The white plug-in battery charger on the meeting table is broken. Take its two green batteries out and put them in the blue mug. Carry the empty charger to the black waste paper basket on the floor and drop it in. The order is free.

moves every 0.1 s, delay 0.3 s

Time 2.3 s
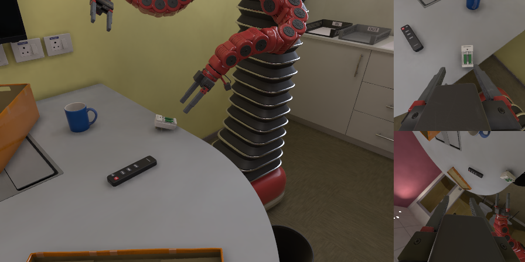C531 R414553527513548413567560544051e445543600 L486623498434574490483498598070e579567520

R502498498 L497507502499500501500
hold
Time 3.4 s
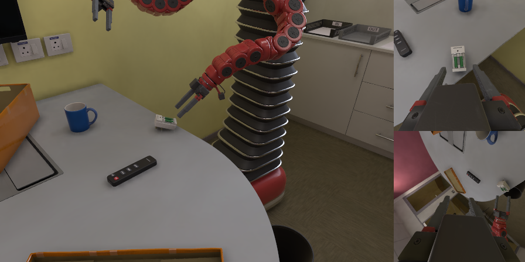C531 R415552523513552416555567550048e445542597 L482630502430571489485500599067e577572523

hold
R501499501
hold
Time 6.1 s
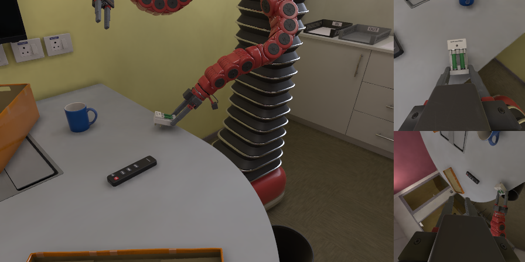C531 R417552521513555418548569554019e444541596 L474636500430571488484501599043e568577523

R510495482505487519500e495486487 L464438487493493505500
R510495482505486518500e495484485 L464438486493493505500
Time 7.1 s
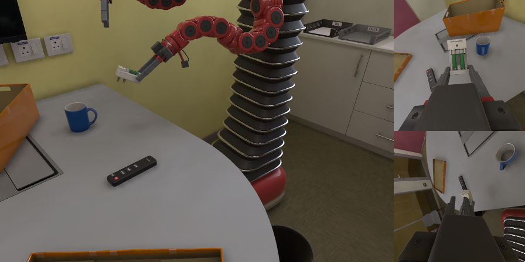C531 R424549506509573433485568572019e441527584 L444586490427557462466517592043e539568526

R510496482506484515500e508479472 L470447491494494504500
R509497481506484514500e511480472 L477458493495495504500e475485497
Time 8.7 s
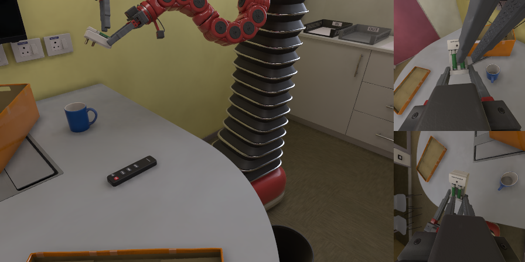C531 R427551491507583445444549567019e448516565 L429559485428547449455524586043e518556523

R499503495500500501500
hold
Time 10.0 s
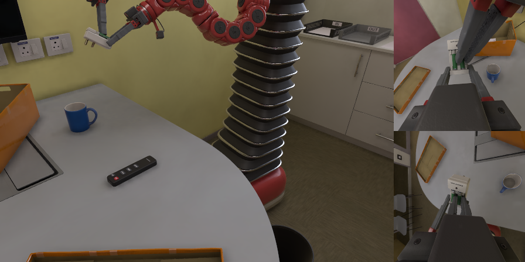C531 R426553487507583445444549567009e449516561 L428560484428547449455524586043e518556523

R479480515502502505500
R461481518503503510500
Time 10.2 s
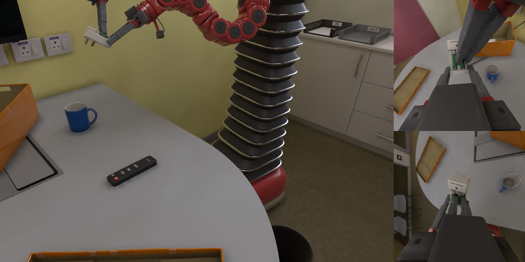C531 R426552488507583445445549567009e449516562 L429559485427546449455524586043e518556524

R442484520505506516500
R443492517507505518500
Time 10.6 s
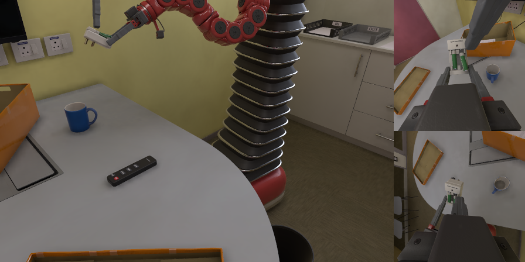C531 R416547493499585448442542570000e446510562 L429560485428547449455524586043e518556523

hold
hold
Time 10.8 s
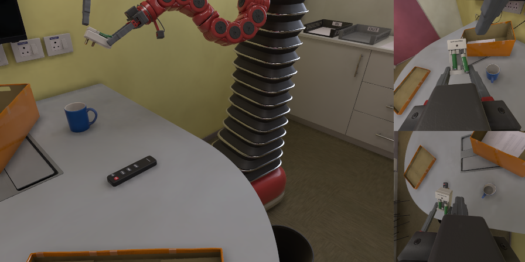C531 R407546495489587451441534573000e447507560 L429559485428547449455524586043e518556523

hold
R501499501500500500500
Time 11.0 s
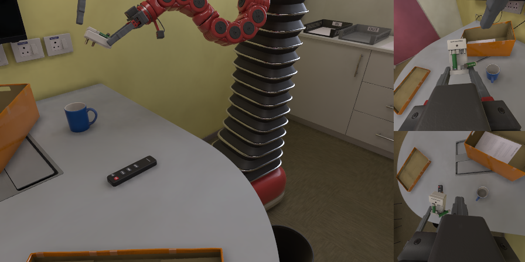C531 R405546496486587452440531574000e447507560 L429559484428547449455524586043e518556523

hold
hold
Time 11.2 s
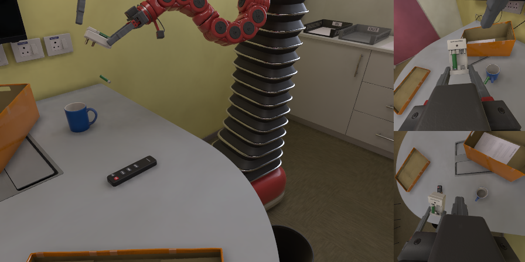C531 R405546496486587453440531574000e447507560 L429559485428547449455524586043e518556523

hold
hold
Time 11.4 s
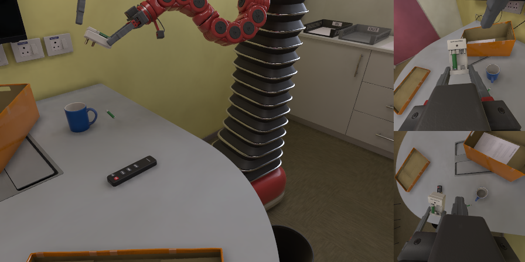C531 R405546496486587453440531574000e447507560 L429559485428547449455524586043e518556523

hold
hold
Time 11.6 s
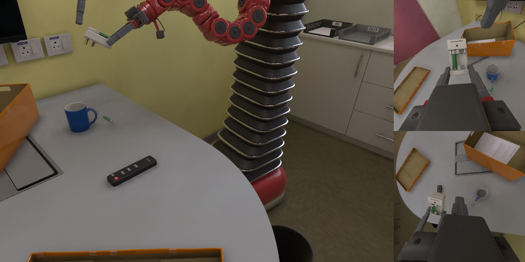C531 R405546496486587453440531574000e447507560 L429559484428547449455524586043e518556523

hold
hold
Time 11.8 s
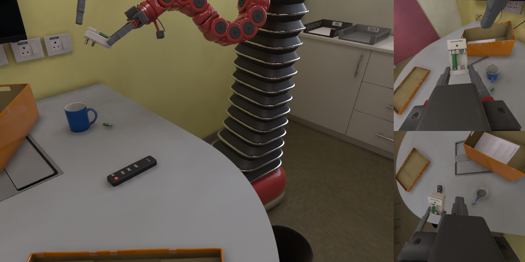C531 R405546496486587453440531574000e447507560 L429559485428547449455524586043e518556523

hold
R501500501 L501501501
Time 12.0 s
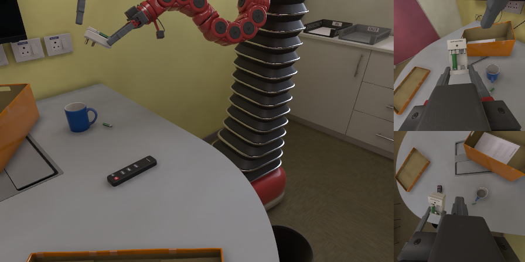C531 R405546496486587453440531574000e447507560 L429559485428547449455524586043e518556523

R501504501e500505499 L501504501e499506500
R501510501e500511499 L501510501e498511499
R501516501e499517499 L501515501e498517499
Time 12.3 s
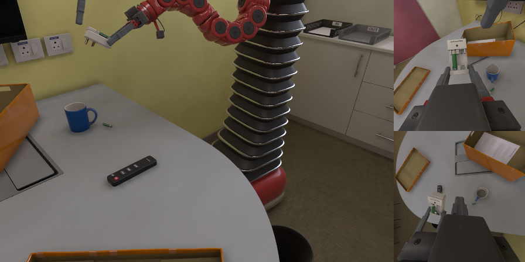C531 R405546496486587453440531574000e447507560 L429560484428547449455524586043e518556523

R501521501e500521499 L501520501e498522499
R501525501e500525499 L501525501e499526500
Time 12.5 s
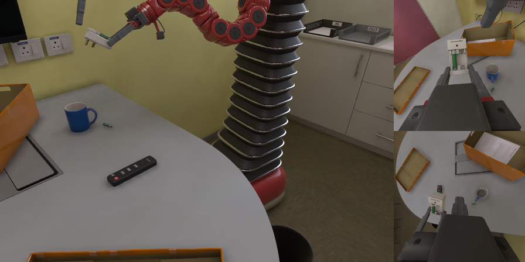C531 R405548496486587453440531574000e447509560 L429561485428547449455524586043e518558524

R502530501e500529499 L501530501e500529500
R501531501e500530500 L501531500e501530501
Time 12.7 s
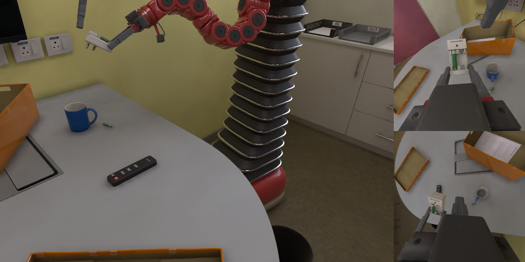C531 R405551496486587453440531574000e447512560 L429565485428547449455524586043e518561523

R501529501e500529499 L500529501e500528500
R501526501e500526499 L500525501e499527500
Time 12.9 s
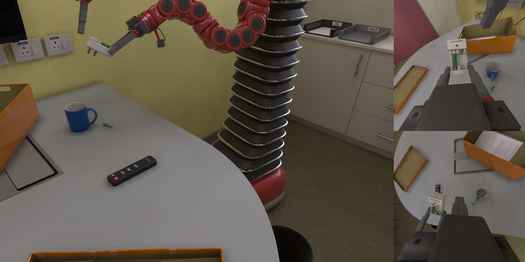C531 R405556496486587453440531574000e447517560 L429570485428547449455524586043e519566524

R501525501e500526499 L500524501e498526499
R501525501e500526499 L501524501e499527500
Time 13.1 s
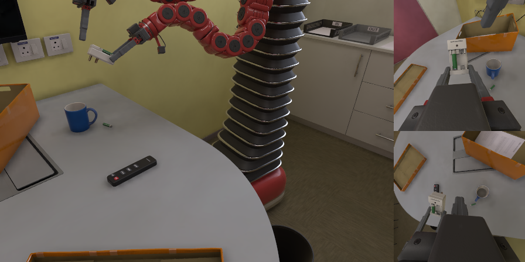C531 R405562496486587453440531574000e447522560 L429575484428547449455524586043e519571524

R501525501e499525498 L501524501e498526499
R501524501e499524498 L501523501e498526499
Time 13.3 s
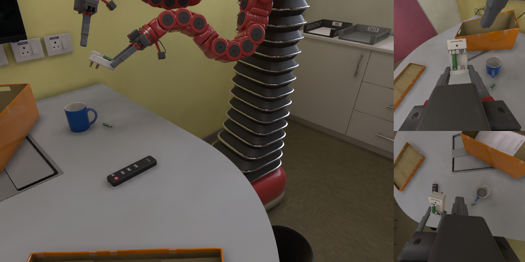C531 R405566496486587453440531574000e447527560 L429580485428547449455524586043e519575524

R501525501e500525498 L501524501e498526499
R501526501e500527499 L501526500e499527500
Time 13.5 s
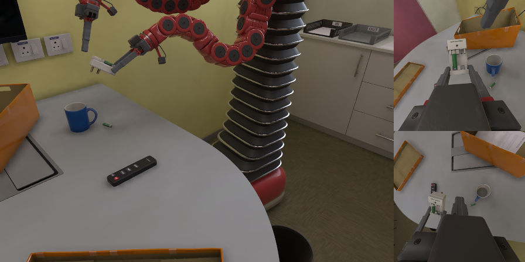C531 R405571496486587453440531574000e447531560 L429584485428547449455524586043e519580524

R501526501e500526499 L501526500e499527500
R501525501e499525499 L501525500e499526500
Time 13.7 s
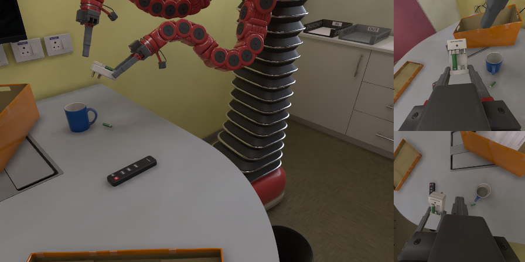C531 R405575496486587453440531574000e447536560 L429588485428547449455524586043e519584524

R501522501e500523498 L500521501e498524499
R501523501e499524498 L500523501e498525499
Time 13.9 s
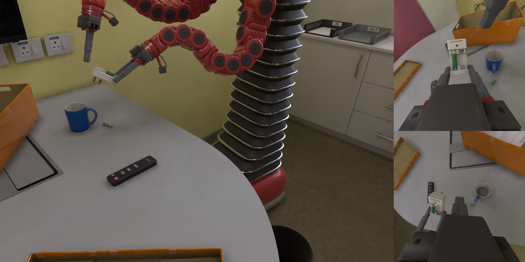C531 R405580496486587453440531574000e447540560 L429593484428547449455524586043e519589524

R501523501e500524498 L500523501e498525499
R501525501e500526499 L501525501e499527500
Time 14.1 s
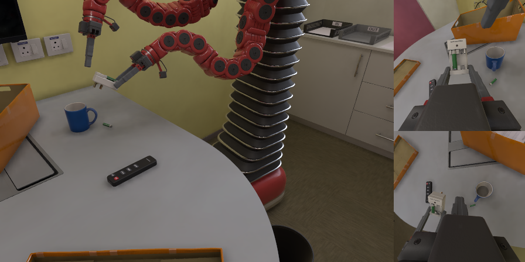C531 R405584496486587453440531574000e447544560 L429597484428547449455524586043e519593524

R501526501e500526499 L501525501e499527500
R501525501e499526499 L501525501e499527500
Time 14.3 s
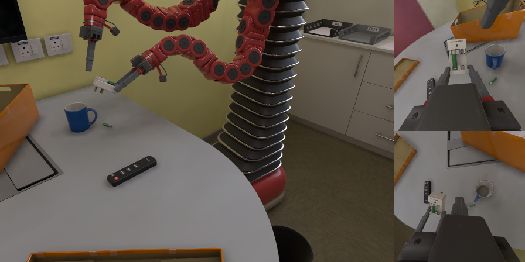C531 R405588496486587453440531574000e447549560 L429601485428547449455524586043e519597524

R500524501e499525499 L501525501e499526499
R500524501e499525499 L501524501e499526499
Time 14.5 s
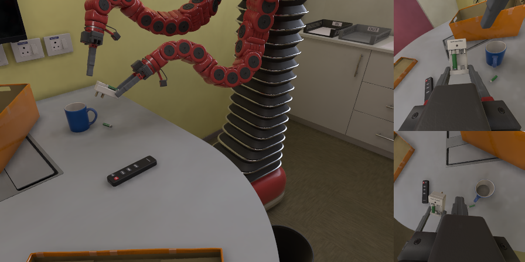C531 R406592496486587453440531574000e447553560 L429606485428547449455524586043e519602524

R501525500e500526498 L501525501e499527499
R501527500e500527499 L501526500e499528500
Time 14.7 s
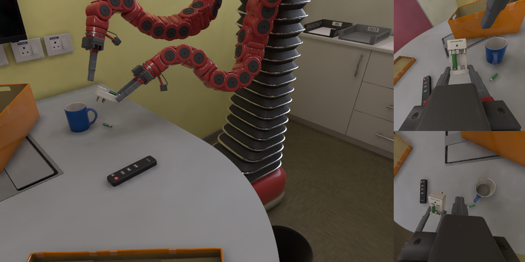C531 R405597496486587453440531574000e447558560 L429610485428547449455524586043e519606524

R501526500e500526499 L501526500e499527500
R501524501e500525499 L501524500e499525500
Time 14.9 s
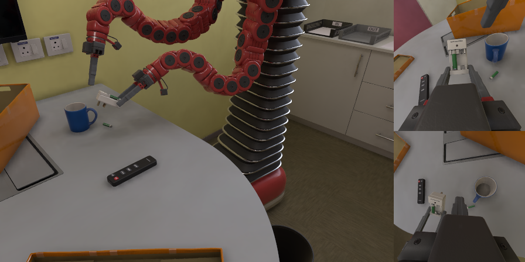C531 R405601496486587453440531574000e447562560 L429615485428547449455524586043e519611524

R501523501e500524499 L500523501e499524500
R501523501e500523499 L500522501e498524500
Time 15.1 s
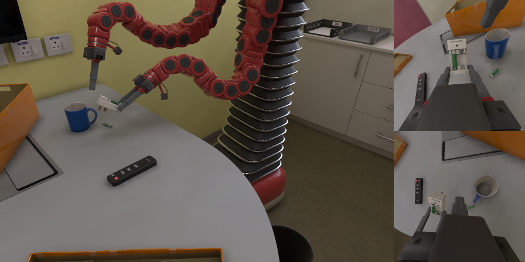C531 R405606496486587453440531574000e447567560 L429619485428547449455524586043e519615524

R501521501e500522498 L500520501e498523499
R501517501e500519498 L501516501e497522498
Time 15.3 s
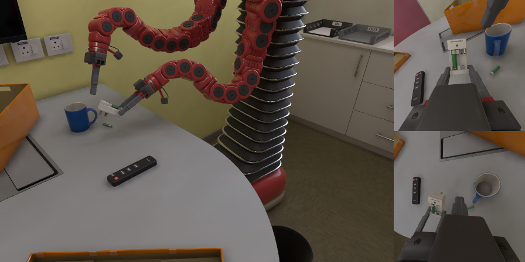C531 R405610496486587453440531574000e447571560 L429624485428547449455524586043e519619524

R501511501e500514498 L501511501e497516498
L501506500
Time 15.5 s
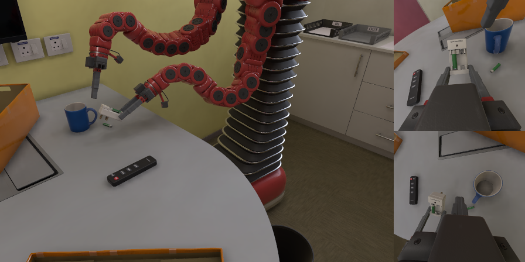C531 R405614496486587453440531574000e447575560 L429627485428547449455524586043e519623524

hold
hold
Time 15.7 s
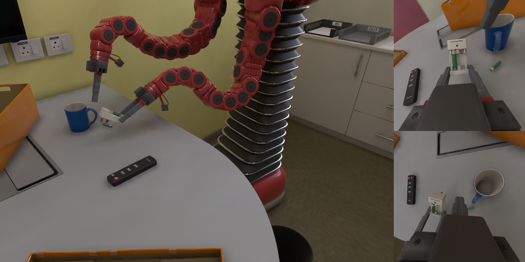C531 R406617496486587453440531574000e447578560 L429630485428547449455524586043e518627523

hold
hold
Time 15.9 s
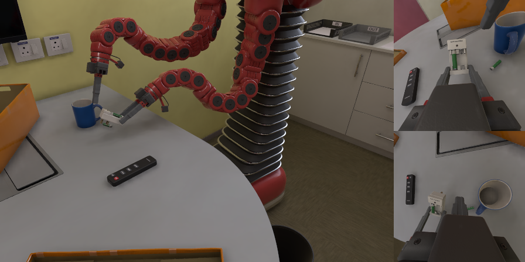C531 R406617496486587453440531574000e447578560 L429630485428547449455524586043e518627523

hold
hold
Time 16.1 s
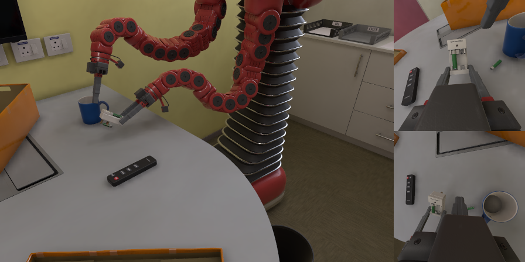C531 R406617496486587453440531574000e447578560 L429630484428547449455524586043e518627523

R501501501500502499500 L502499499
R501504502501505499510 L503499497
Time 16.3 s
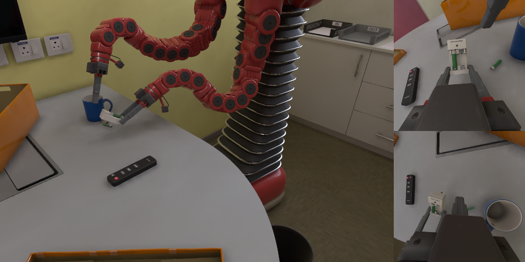C531 R405617496486587453440531574000e447578560 L429631484428547449455524586043e518627523

R502508504502510497507 L505499495
R503510506503515496509 L506499494
R504513507504519495500 L508499491
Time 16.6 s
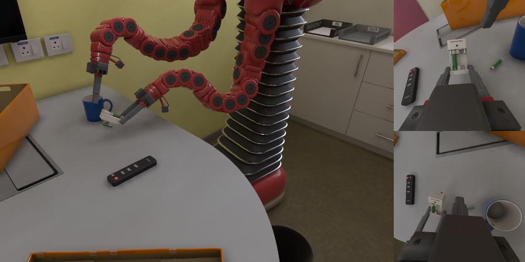C531 R405617496486587453441531575000e447578559 L429631484428547449455524586043e518627523

R504515508505522494506 L509499488
R505516508506523494500 L511499485
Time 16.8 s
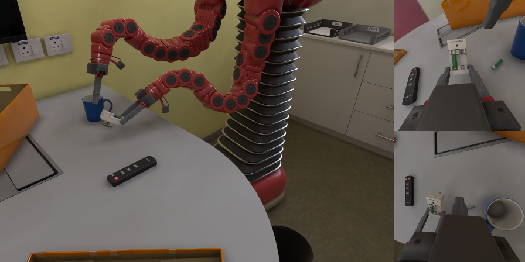C531 R406619496485588455446531578003e448579559 L429631483428547449455524586043e519627522

R504516508506523494504e520493482 L511499484
R504515508506523494500e524485478 L512498484
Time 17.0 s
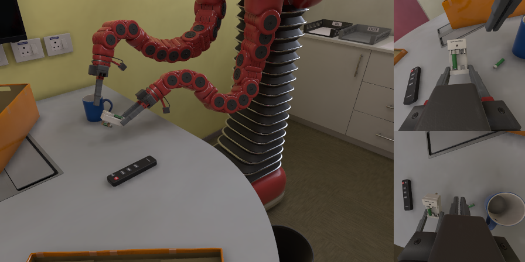C531 R406621498483589459456531585010e450580557 L431631482428547449455524586043e520627521

R505516509505523494503e524484478 L511498485
R506516510505523494500 L510498488
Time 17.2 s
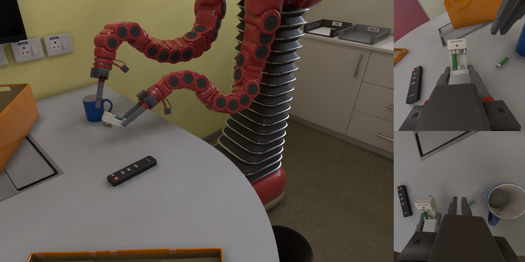C531 R407624499481591464469529591014e453580555 L432631479428547449455524586043e522628520

R506516509505523494503 L507499491
R506517510506523494500 L505499493
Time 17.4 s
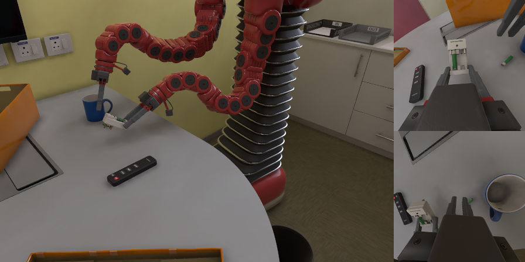C531 R407627500480593470483527595017e457577551 L434631476428547449455524586043e524628518

R506516509506522494503 L504499494
R506514508506521495500
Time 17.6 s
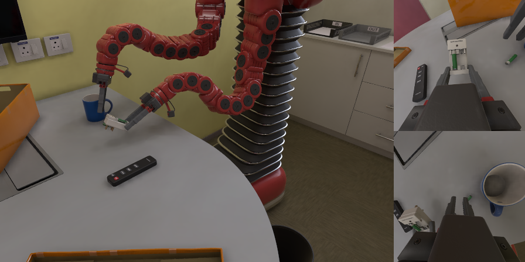C531 R408630501480595475496525597020e460575549 L436631474428547449455524586043e525628517

R505513507505519495500
R504509506504516496500 L501498500
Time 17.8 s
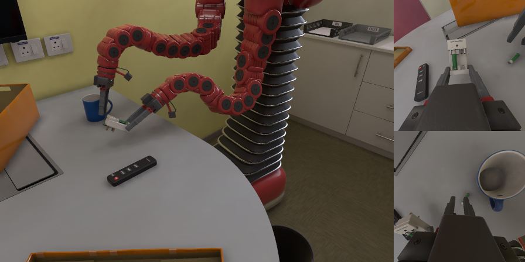C531 R409633503480596481510522597023e461574546 L436631473428547449455524586043e525628516

R502506506502511497500
R502502503501506499500
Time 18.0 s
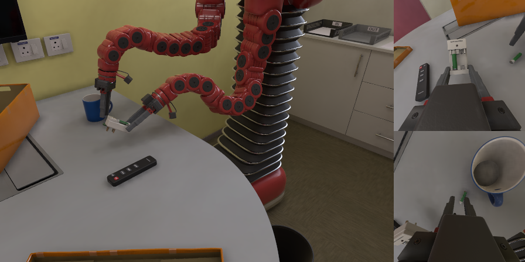C531 R410636504482597486523518596023e461572543 L437631472428547449455524586043e526628516

hold
hold
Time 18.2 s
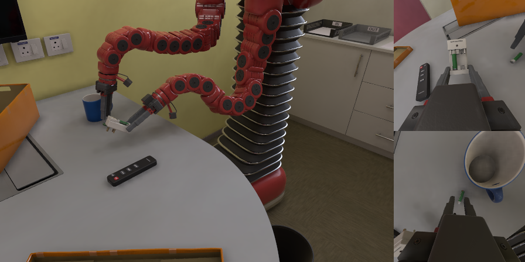C531 R410638505483598490532515594023e461571542 L437631472428547449455524586043e526628516

hold
hold
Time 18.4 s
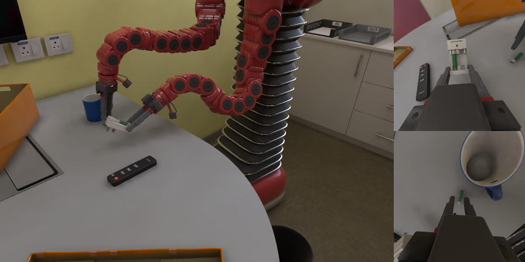C531 R410638505483598491535514592023e461571542 L437631472428547449455524586043e526628516

hold
R501500502
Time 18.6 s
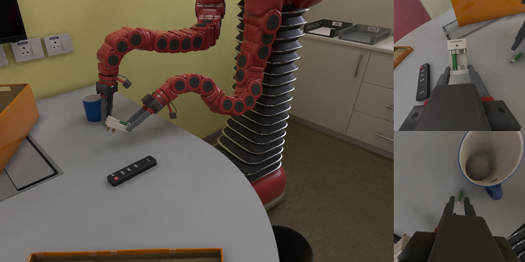C531 R410638505483598491535514592023e461571542 L437631472428547449455524586043e526628516

hold
R500500502
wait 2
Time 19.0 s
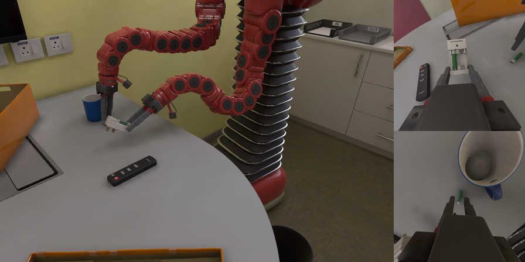C531 R410638505483598491535514592023e461571542 L437631472428547449455524586043e526628516

hold
R501506500499502500497
R501514499
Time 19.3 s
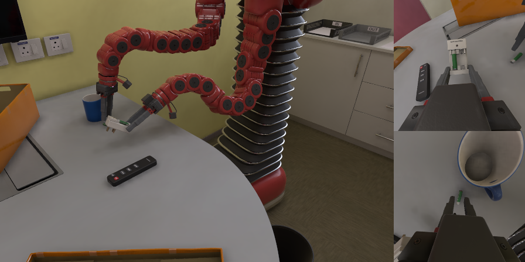C531 R410639505483598491535514592023e461571542 L437631472428547449455524586043e526628516

R501520498499502500500
R499520498
R499513498499501500500
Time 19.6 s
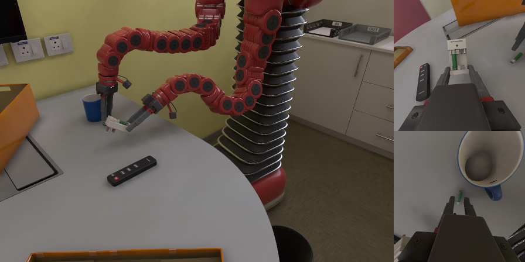C531 R410640505483598491536514592020e461572542 L437631472428547449455524586043e526628516

R500507500
R501502500
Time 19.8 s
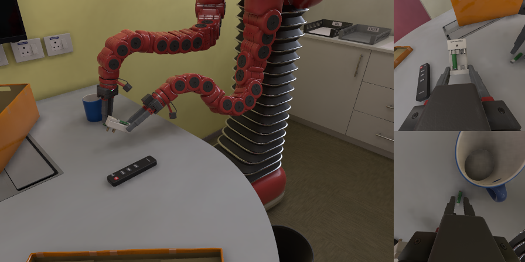C531 R410644505483598491537514592020e461574542 L437631472428547449455524586043e526628516

hold
R501502500499500500480
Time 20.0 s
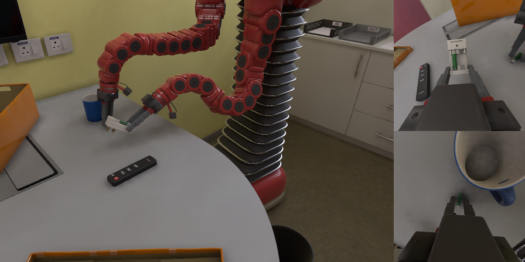C531 R410646504483598491538515591020e460574542 L437631472428547449455524586043e526628516

hold
hold
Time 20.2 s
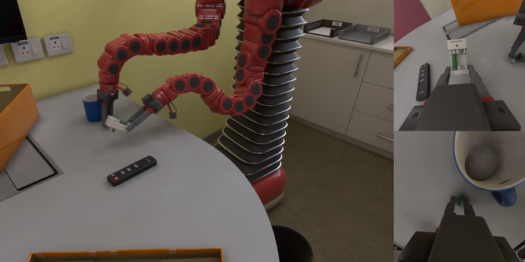C531 R410646504483598491538515591020e460574542 L437631472428547449455524586043e526628516

hold
hold
